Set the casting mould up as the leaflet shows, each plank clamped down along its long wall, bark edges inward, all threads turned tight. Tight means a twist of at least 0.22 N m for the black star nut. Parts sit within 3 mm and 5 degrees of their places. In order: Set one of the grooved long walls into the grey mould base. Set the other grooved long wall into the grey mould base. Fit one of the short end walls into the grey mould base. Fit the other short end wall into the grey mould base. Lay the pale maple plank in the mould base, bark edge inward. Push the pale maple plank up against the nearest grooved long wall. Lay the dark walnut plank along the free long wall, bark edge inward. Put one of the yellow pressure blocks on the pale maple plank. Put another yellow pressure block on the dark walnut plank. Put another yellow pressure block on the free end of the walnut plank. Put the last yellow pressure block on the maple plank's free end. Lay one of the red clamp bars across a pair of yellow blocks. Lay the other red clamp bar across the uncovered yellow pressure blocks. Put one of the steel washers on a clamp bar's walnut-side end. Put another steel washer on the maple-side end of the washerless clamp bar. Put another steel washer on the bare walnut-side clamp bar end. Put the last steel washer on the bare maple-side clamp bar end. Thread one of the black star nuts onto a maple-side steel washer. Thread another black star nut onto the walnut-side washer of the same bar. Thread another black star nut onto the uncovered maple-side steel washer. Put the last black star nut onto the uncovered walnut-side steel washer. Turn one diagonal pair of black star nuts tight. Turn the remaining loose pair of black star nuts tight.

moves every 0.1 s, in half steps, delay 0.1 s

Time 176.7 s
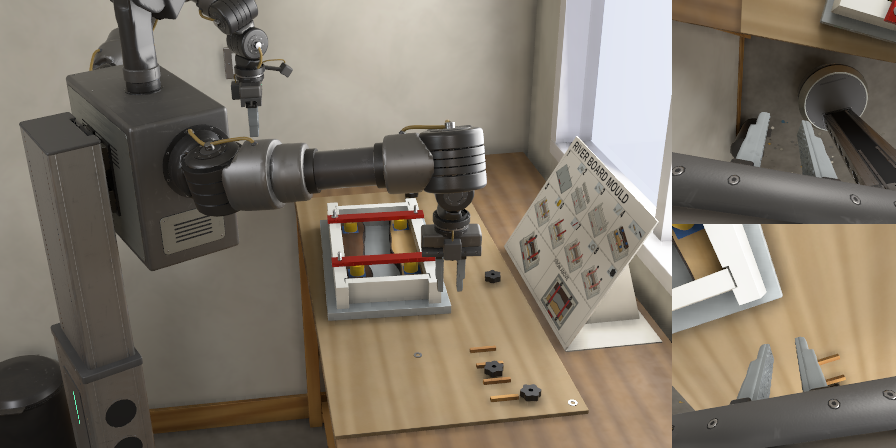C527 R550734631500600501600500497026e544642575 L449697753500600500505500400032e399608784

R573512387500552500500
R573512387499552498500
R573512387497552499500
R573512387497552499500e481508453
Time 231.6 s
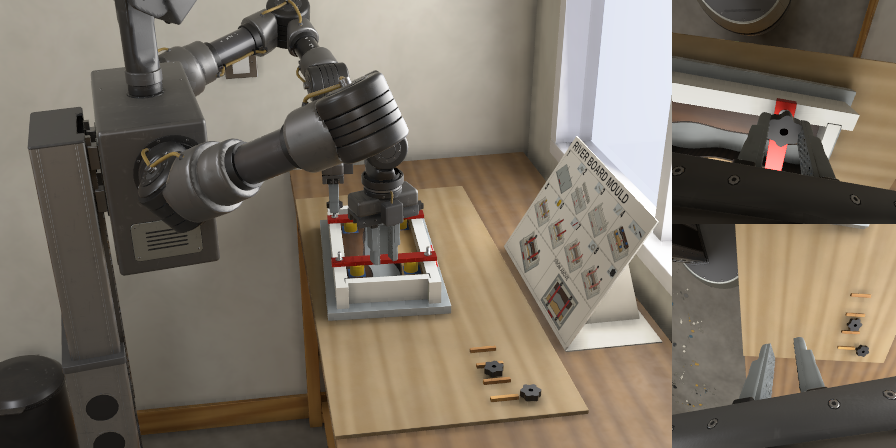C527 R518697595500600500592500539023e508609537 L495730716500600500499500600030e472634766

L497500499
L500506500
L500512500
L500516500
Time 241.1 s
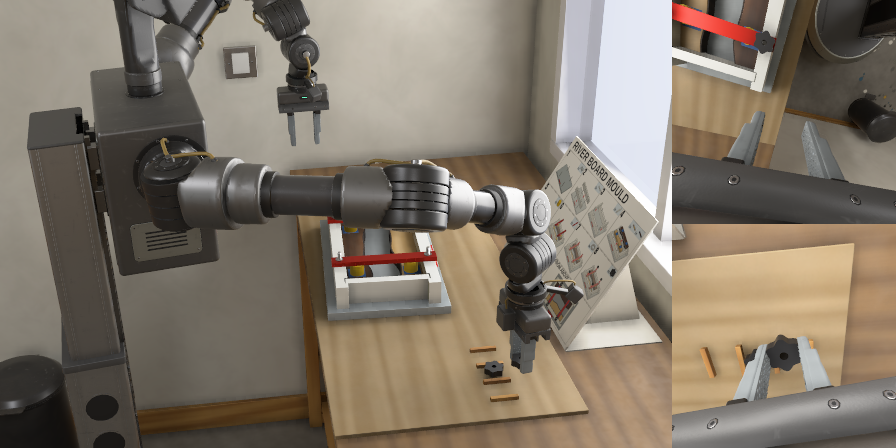C527 R576744585500600500534500406030e528648555 L479697733500600500401500488042e441605777

R460472626499394503500
R459470624500394500500
R458470625500392500500
R458470625501392502500e502480582
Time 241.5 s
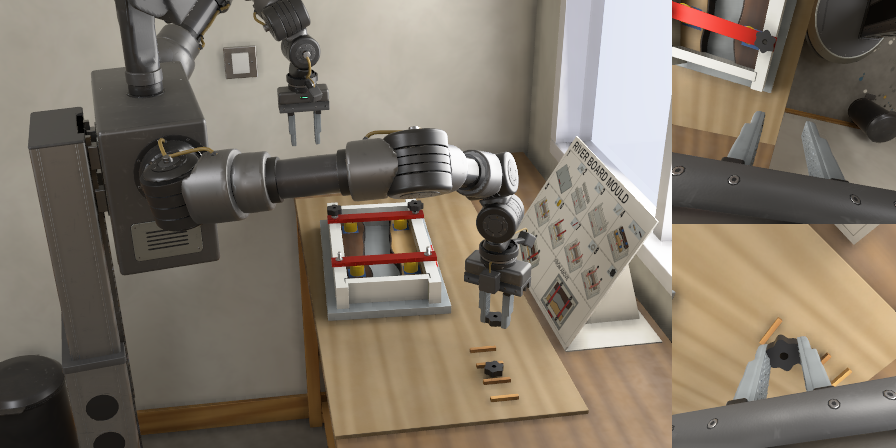C527 R568738610500600500588500453030e529640568 L480697733500600500401500488042e441605777

R459470627501392502500
R460472626500392500500
R460470626500392500500
R459468624500394500500
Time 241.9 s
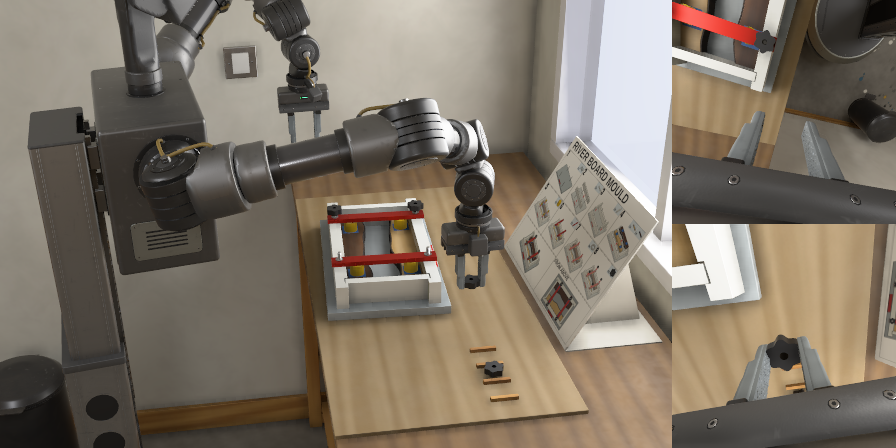C527 R561733631500600500599500516030e529635586 L480697733500600500401500488042e441605777

R458470622500394500500
R460470621502396499500
R465476602501412502500
R474480578501432502500
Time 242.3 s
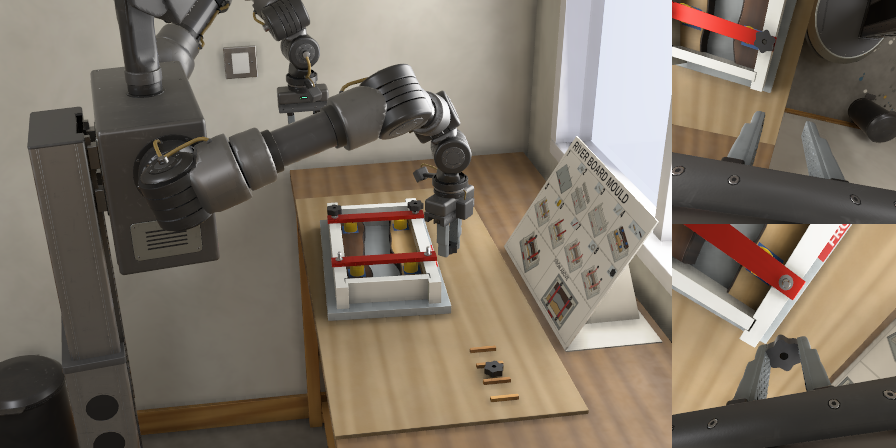C527 R552726659500600500557500582030e523629607 L479697733500600500401500488042e441605777

R486490543500460500500
hold
hold
hold
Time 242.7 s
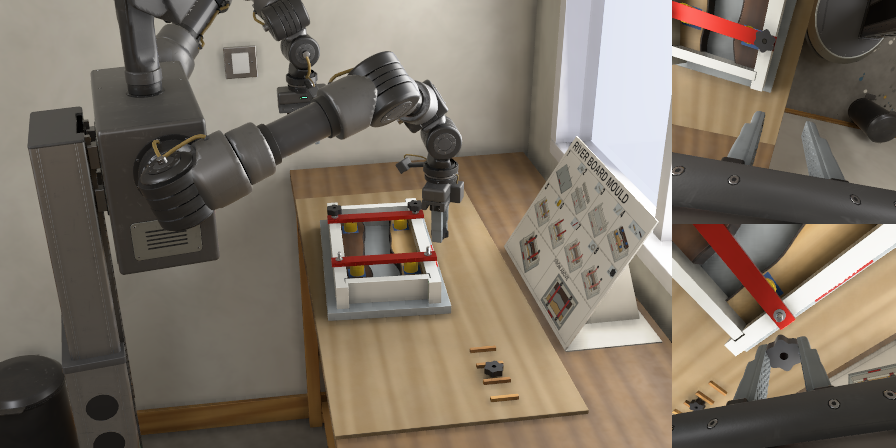C527 R549724667500600499535501594030e519627617 L479697733500600500401500488042e441605777

hold
R485502506500490500500
R470506513500478500500
R466512513500476500500
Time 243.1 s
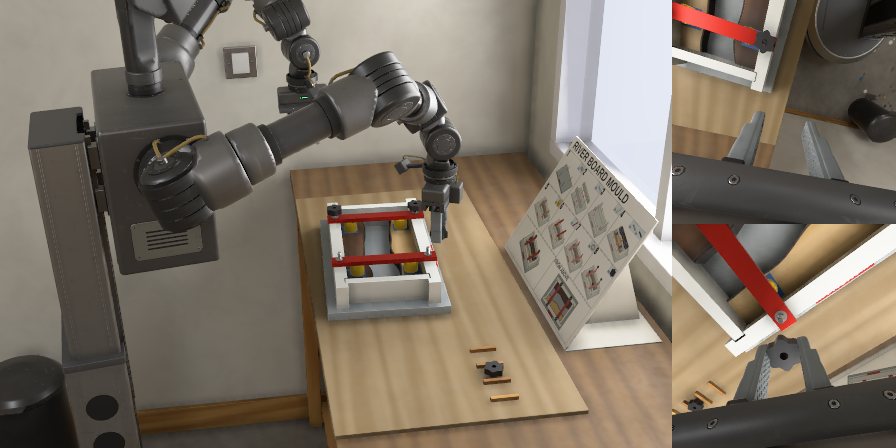C527 R549725667500600500533500594030e519627617 L480697733500600500401500488042e441605777

R475518508501482502500
R487520505
R497520502500496500500
R500516500
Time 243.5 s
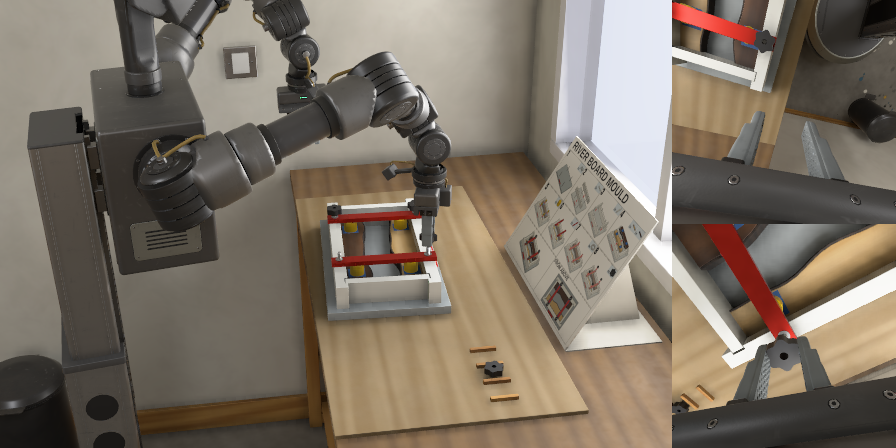C527 R543728669500600500521500598030e518627618 L479697733500600500401500488042e441605777

R499514498
R499512498
R499512498
hold
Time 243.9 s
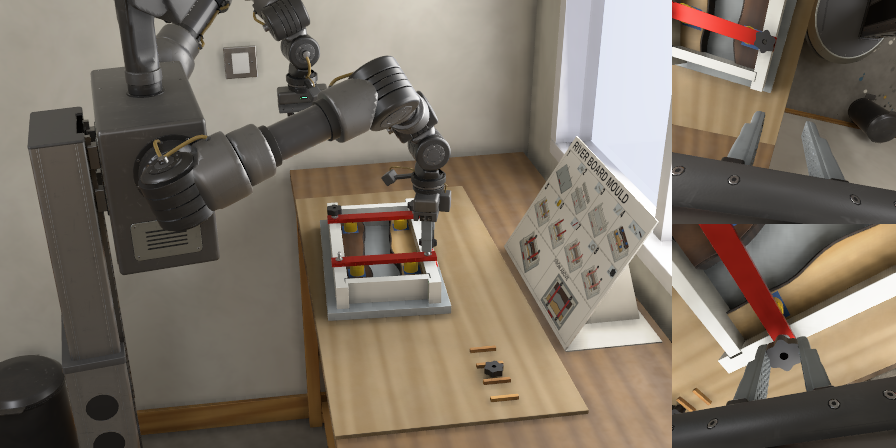C527 R543731669500600500520500598030e519629619 L480697733500600500401500488042e441605777

hold
hold
hold
R500506500
R500514500
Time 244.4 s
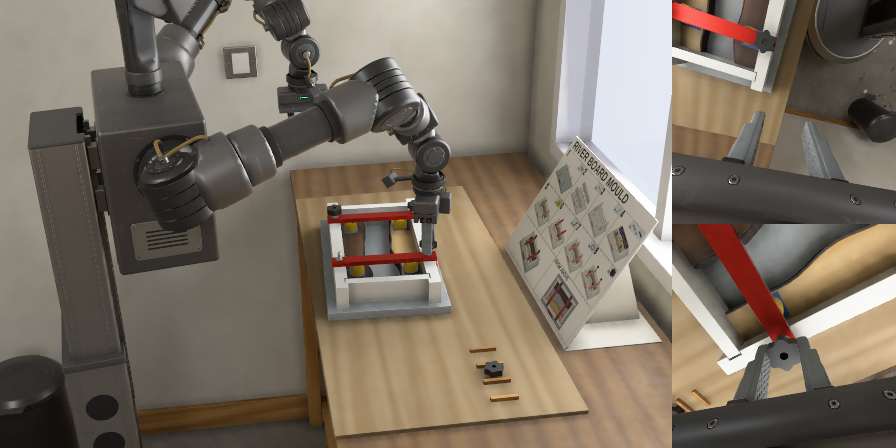C527 R543732669500600500520500598030e519630619 L480697733500600500401500488042e441605777

hold
hold
hold
R500504500500548500500
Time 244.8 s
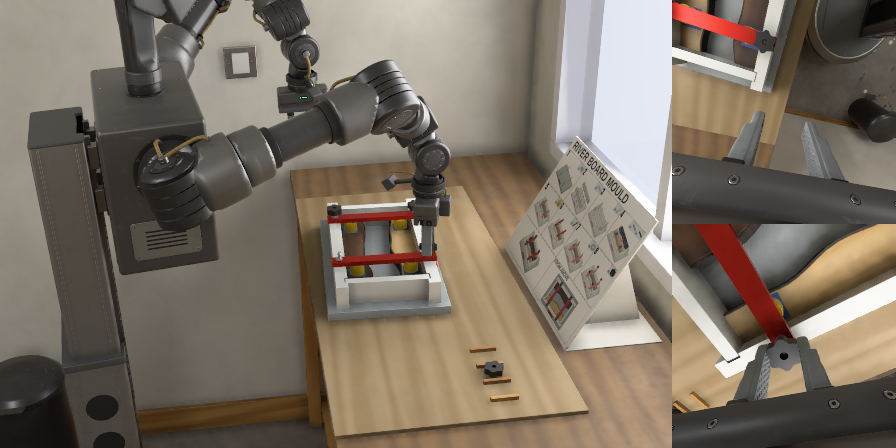C527 R543733669500600500520500598030e519631619 L479697733500600500401500488042e441605777

R500504500500596500500
R500504500500624500500
R500504500500628500500
R500504500500628500500
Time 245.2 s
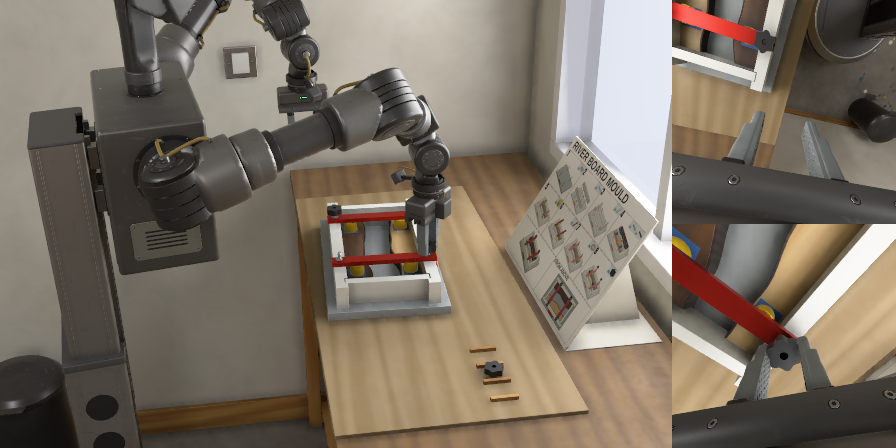C527 R543733669500600500557500582030e521635618 L479697733500600500401500488042e441605777

R500504500500628500500
R500504500500628500500
R500504500500628500500
R500504500500630500500e504518495
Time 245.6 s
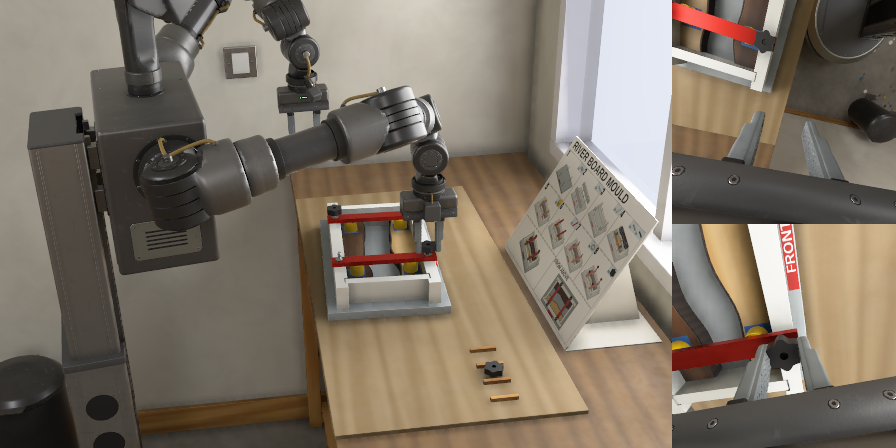C527 R543733669500600500599500511030e523641615 L479697733500600500401500488042e441605777

R500504500500630500500e502506496
R500504500500628500500e500502500
R500504500500628500500e500502500
R500504500500628500500e500502500
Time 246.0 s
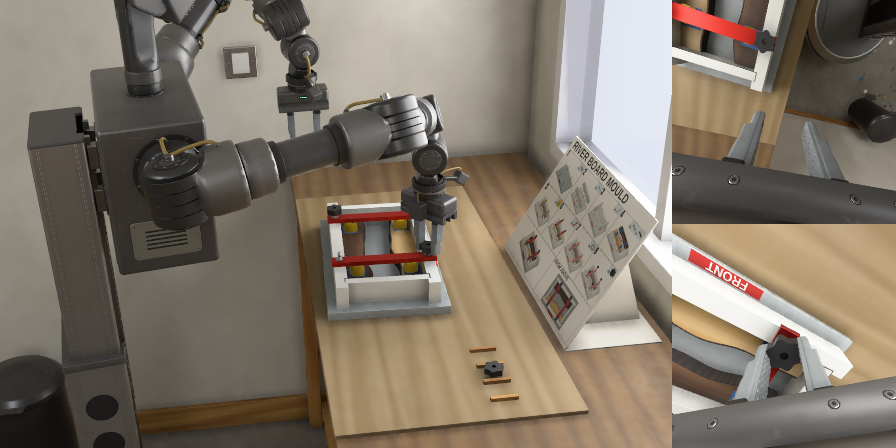C527 R543733669500600500565500424030e523643615 L479697733500600500401500488042e441605777

R500504500500628500500e502506496
R500504500500628500500e500502500
R500504500500630500500e500502500
R500504500500628500500e500502500
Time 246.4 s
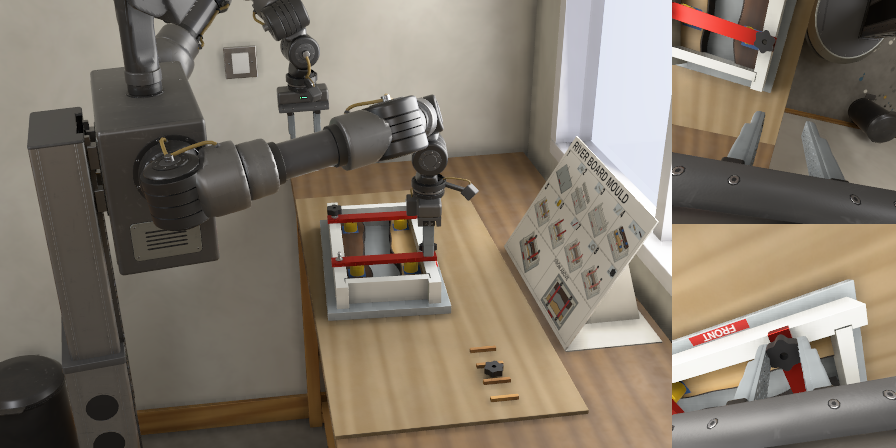C527 R543733669500600500484500401030e523643615 L479697733500600500401500488042e441605777

R500504500500628500500e500502500
R500504500500628500500e499500503
R500504500500628500500e499502503
R500504500500630500500e500502500
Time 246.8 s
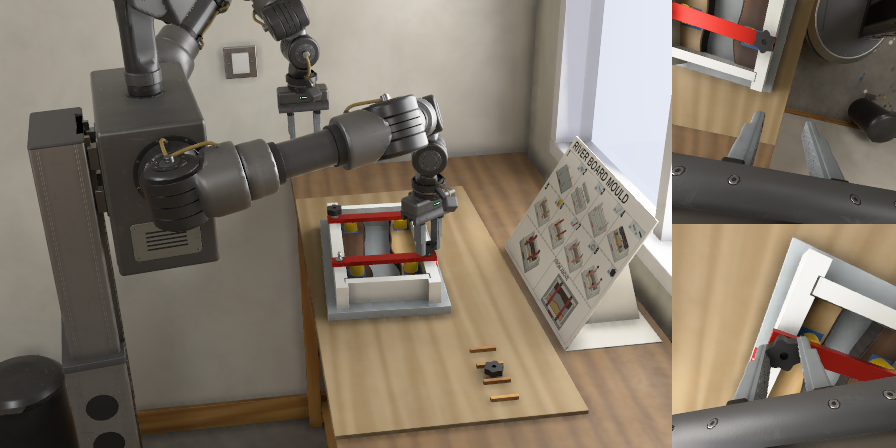C527 R543733669500600500415500447030e523643615 L479697733500600500401500488042e441605777

R500504500500628500500e500502500
R500504500500628500500e500500500
R500504500500628500500e502506499
R500504500500628500500e500502500
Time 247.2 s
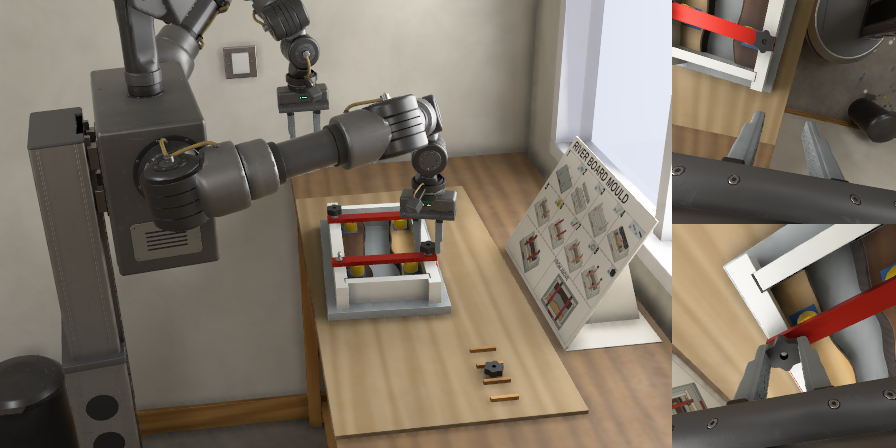C527 R543733669500600500402500520030e523643615 L479697733500600500401500488042e441605777

R500504500500622500500
R500504500500582500500
hold
R500504500500508500500
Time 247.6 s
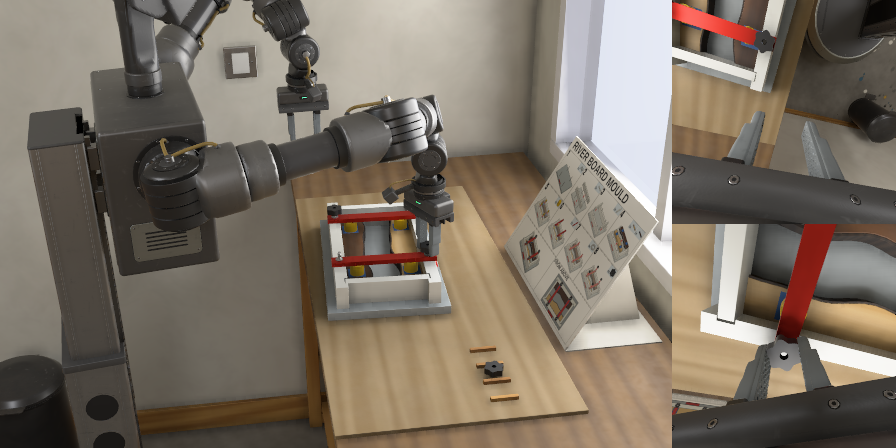C527 R543733669500600500448500585030e524645614 L479697733500600500401500488042e441606777

hold
hold
R500504500500500500512
hold
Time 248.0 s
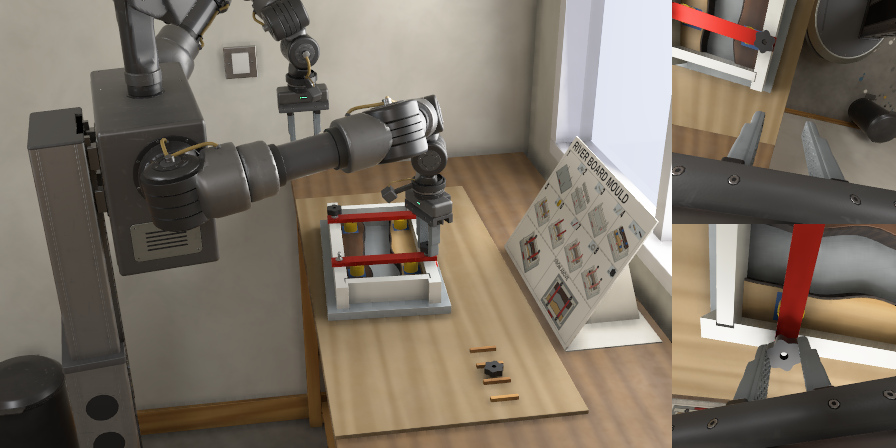C527 R543733669500600500455500589030e524645614 L479697733500600500401500488042e441606777

hold
hold
hold
hold
hold
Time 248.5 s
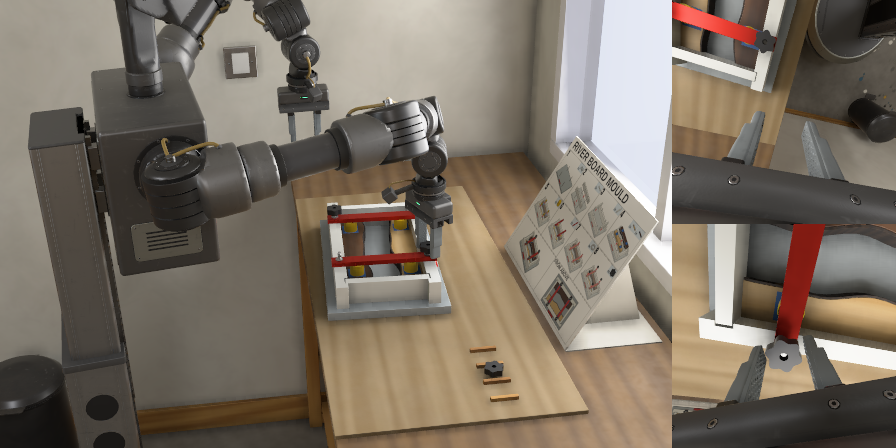C527 R544734669500600500455500589042e524645614 L480697733500600500401500488042e441606777

R500470500
R503446494500498500500e497448490
R513450460500488500500e505438462
R525476420500476500493e517456430
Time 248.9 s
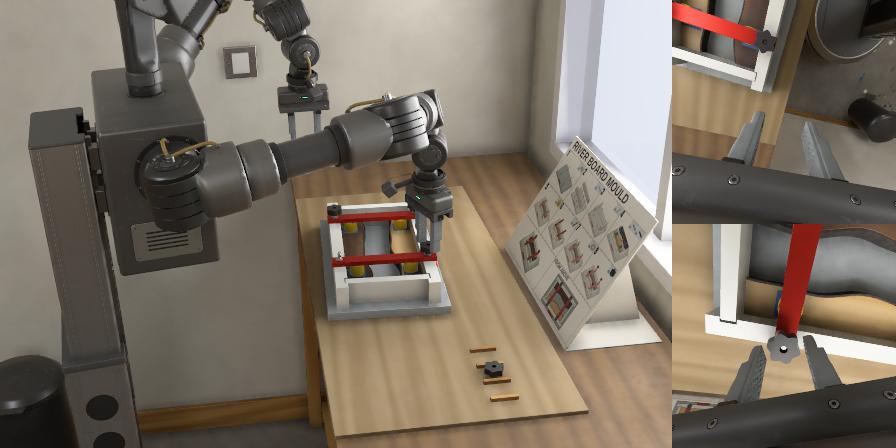C527 R544729669500600500454500589042e523641614 L480697733500600500401500488042e441605777

R535500391501466502500e525478404
R540516383501464502500e523492401
R541524381500464500500e518496404
R539524384500462500500
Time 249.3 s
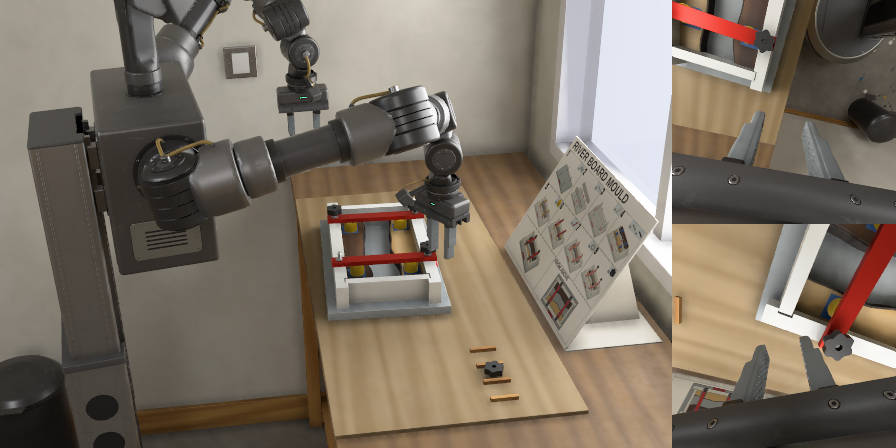C527 R549726653500600500440500580035e527635598 L479697733500600500401500488042e441605777

R537522385500462500500
R537522385500462500500
R539524382499464498500
R539524382500464500500
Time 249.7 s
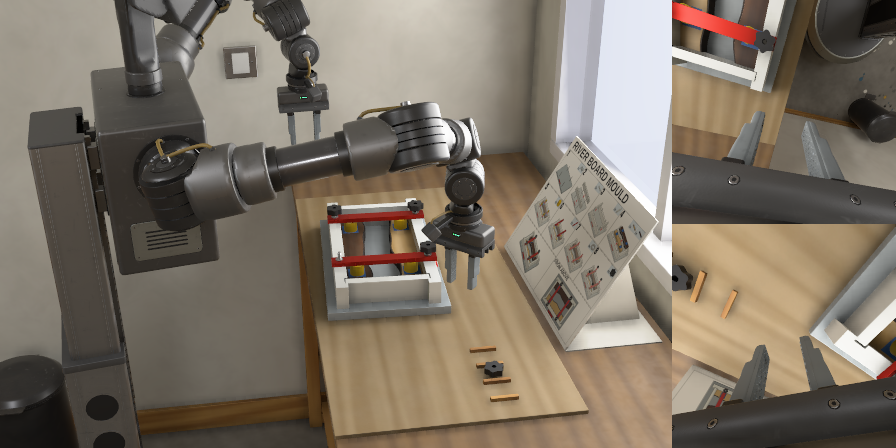C527 R557732628500600500420500560035e529635579 L479697733500600500401500488042e441605777

R539524384500464500500e496520423
R536522388500464500500e495530424
R530520406499468498500e494528439
R523514428499476498500
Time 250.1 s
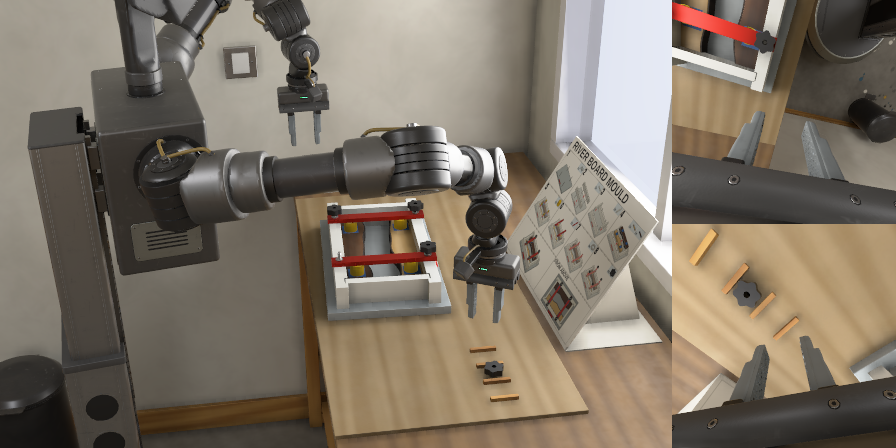C527 R565737605500600501408500538035e528639563 L480697733500600500401500488042e441605777

R513508460
hold
hold
R499500503498500501500
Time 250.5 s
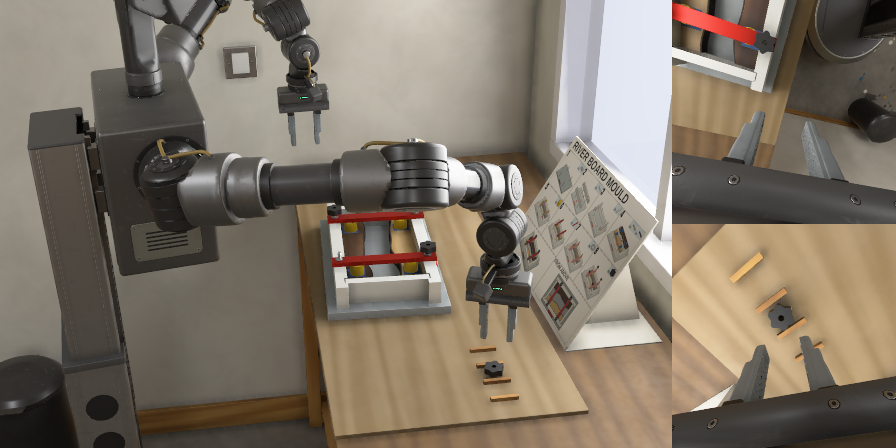C527 R568739595500600500404500528035e527641557 L480697733500600500401500488042e441605777

hold
R500500500
hold
R498510492
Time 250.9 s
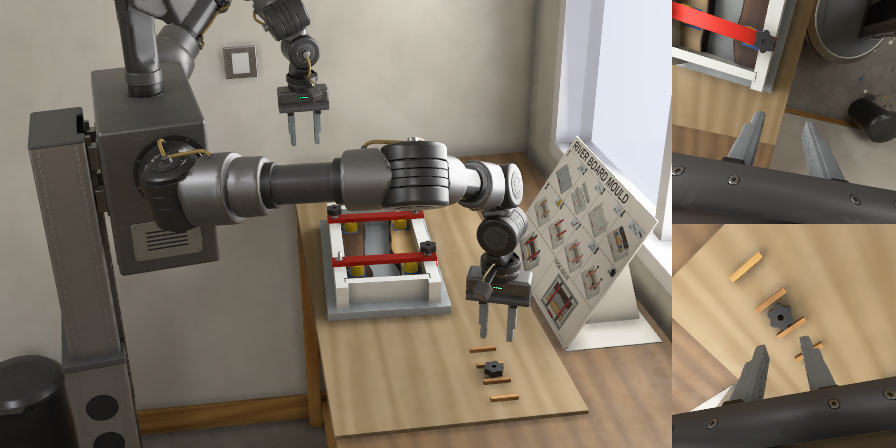C527 R568739595500600500404500528035e528641558 L480697733500600500401500488042e441605777

R494530482
R492546475e498540473
R493552476
R497546483
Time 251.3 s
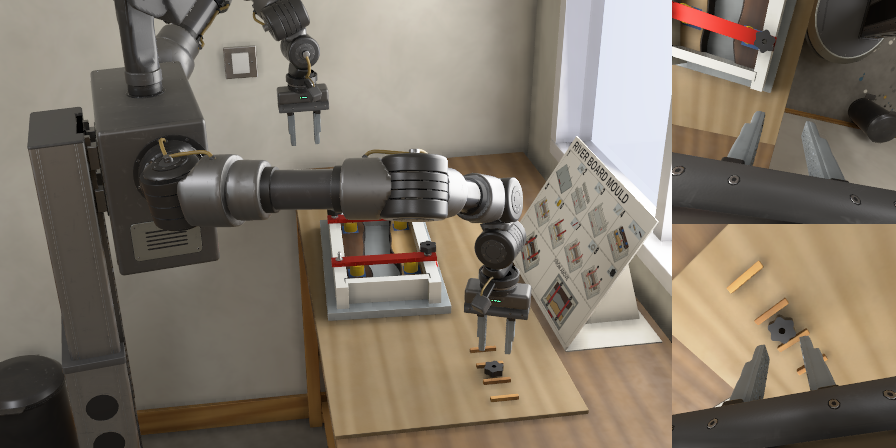C527 R567745592500600500404500528035e527645556 L479697733500600500401500488042e441605777

R499534494
R500524500
R499520503
R498520501
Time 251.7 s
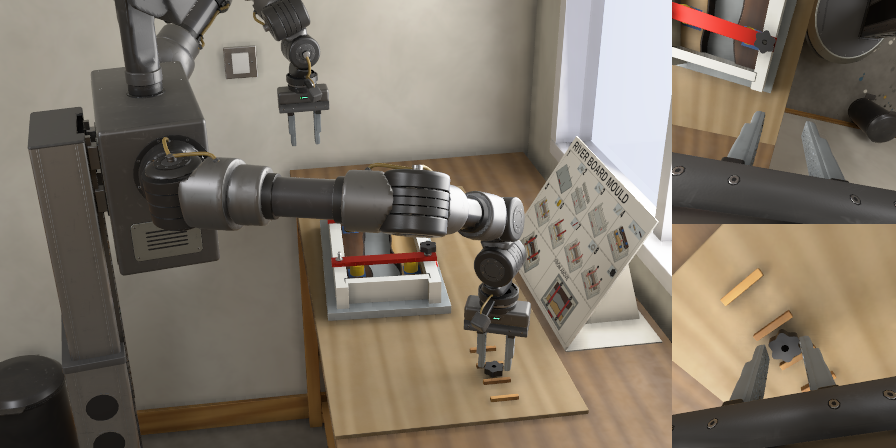C527 R567752591500600500404500528035e528650555 L480697733500600500401500488042e441605777

R500518500
R501514497
hold
R500500500
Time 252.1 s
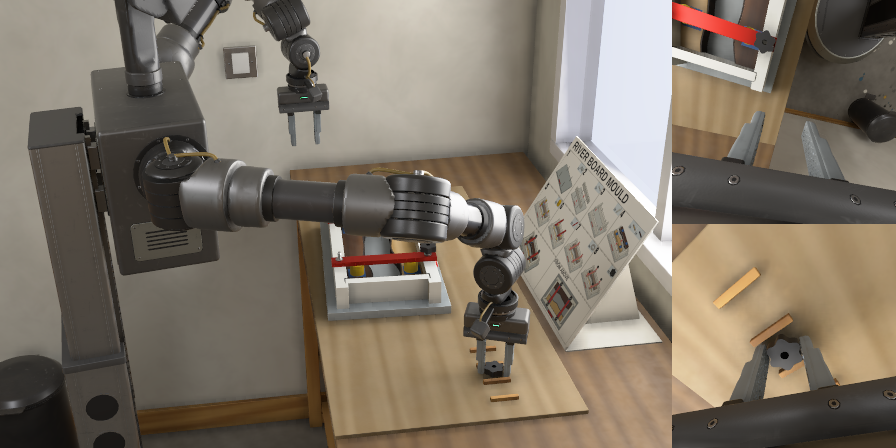C527 R567755590500600500404500528035e528653556 L480697733500600500401500488042e441605777

hold
hold
R500500500500500500465
hold
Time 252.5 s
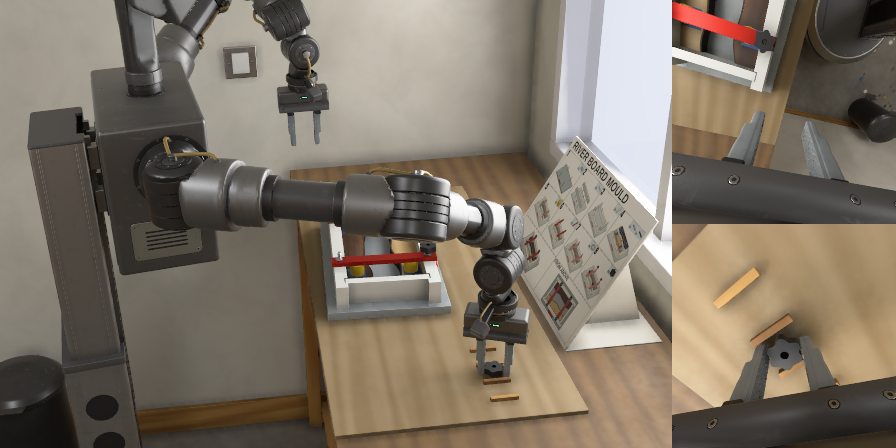C527 R567755591500600500404500528035e528653555 L480697733500600500401500488042e441605777

hold
hold
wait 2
R497470502500494500500
R492442510500482500500
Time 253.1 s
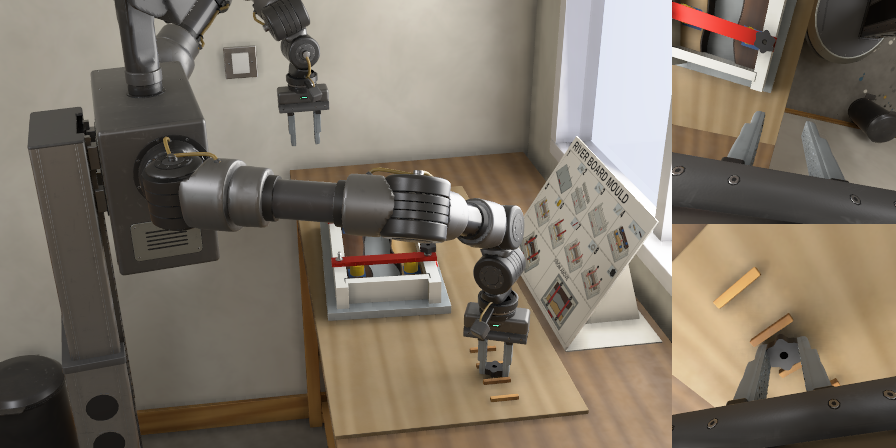C527 R567755591500600500404500528030e528653556 L480697733500600500401500488042e441605777

R476438530502444499500
R460460549500408500500e501456518
R449476560500386500500e503458528
R449480563500380500500e504472530
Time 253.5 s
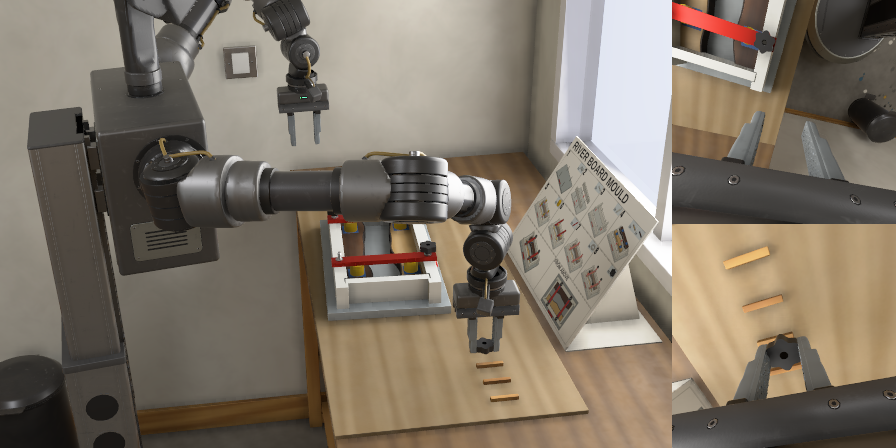C527 R561745597501600500401501485030e527645555 L479697733500600500401500488042e441605777

R448482561500378500500e504484526
R449482560500380500500e504480535
R449482560500380500500e503468545
R451482562500380500500
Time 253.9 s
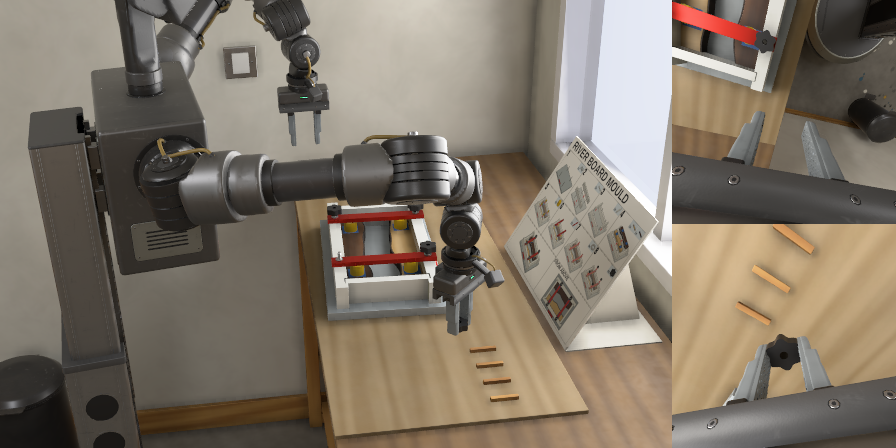C527 R551741609501600500444500417030e528640561 L480697733500600500401500488042e441605777

R449482563498380501500
R451482562498382501500e503488545
R449482563501380502500
R449482560501380502500
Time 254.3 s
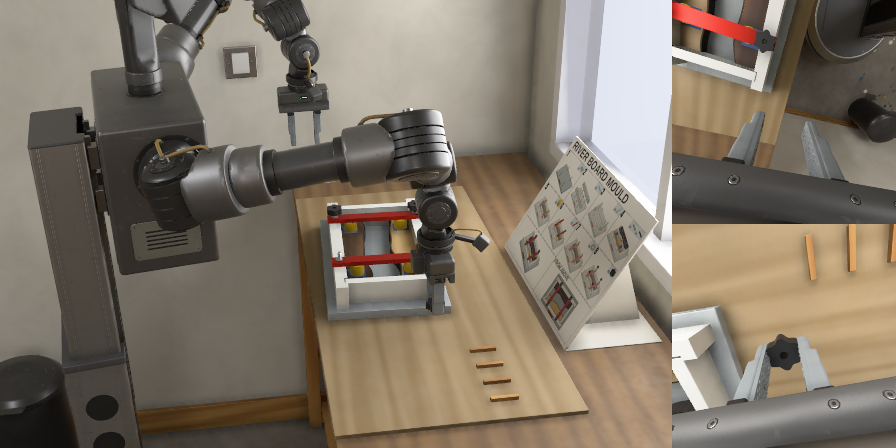C527 R541737622500600500523499403030e528634571 L480697733500600500401500488042e441605777

R449482560500378500500
R451482562500380500500e491464563
R449482563500380500500
R449480563500380500500
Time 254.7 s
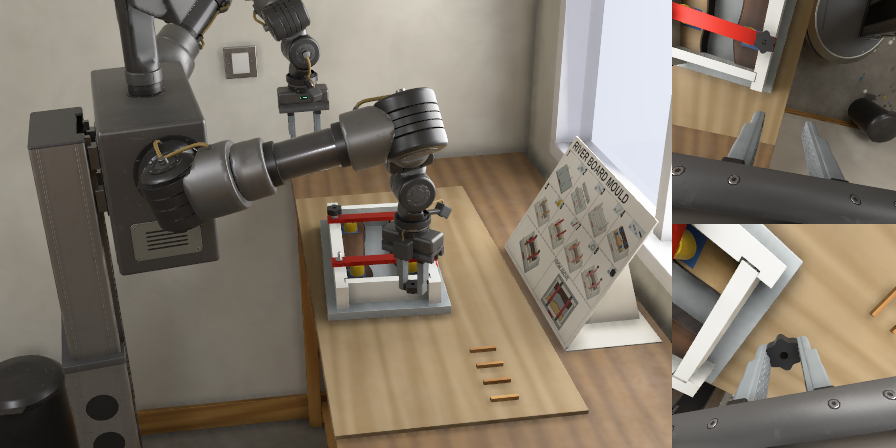C527 R533735632500600500582500442030e528630582 L480697733500600500401500488042e441605777

R449482560500380500500
R449482560501380502500
R449482560499382503500e476470570
R449482563500380500500e471466573
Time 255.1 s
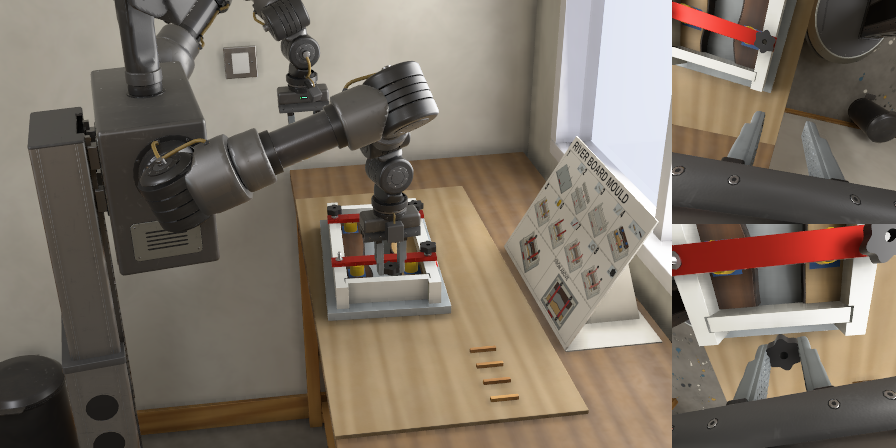C527 R521731646500600500595500530030e525624595 L480697733500600500401500488042e441605777

R449482563500378500500e468468572
R451482562500380500500e467472566
R449482560500380500500e462472566
R451482559500384500500e460472563
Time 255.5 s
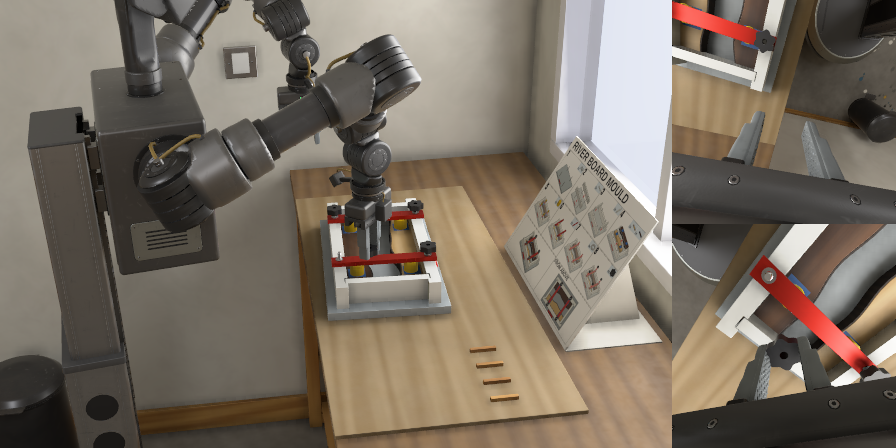C527 R511727658500600500543500590030e519618609 L479697733500600500401500488042e441605777

R458484550500400500500e464478554
R468488540501424502500e472484540
R483494522501456502500
hold
